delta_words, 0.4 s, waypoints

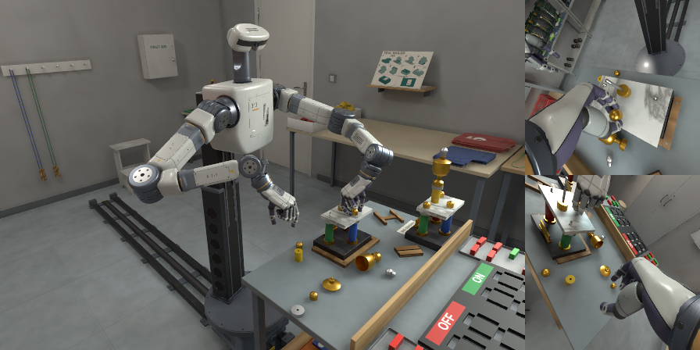R 52 573 966, 0 100 0, 96 0 -29, 32, tips 15 14 125, 15 79 126, 7 44 74, -10 40 66, -21 39 59. L 318 604 1092, 20 98 0, 98 -20 4, 21, tips 17 -29 125, 24 -64 126, 6 -65 126, -10 -43 56, -22 -42 51. Base. Camera 775, -1 38 92, 100 3 0

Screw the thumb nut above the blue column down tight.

R right 0t500500500i500501500m500500499r500500499l500500500 L near 1 tipaway 0 open 14t499507500i499493500m500493500r500502504l500502504 B500500500
